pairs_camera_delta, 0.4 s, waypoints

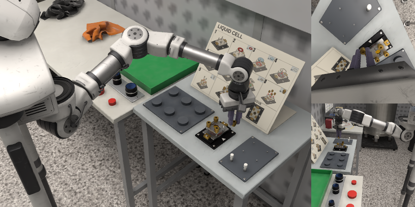R 282 62 1313, 4 76 65, -98 16 -13, 16. Base. Camera 1006, -4 -76 -64

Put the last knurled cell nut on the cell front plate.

position x=-25 y=-12 z=+21 rotation rx=-1.1 ry=-21.1 rz=-18.1 grip=-16 | base forward=+0 left=+0 turn_left=+0.0
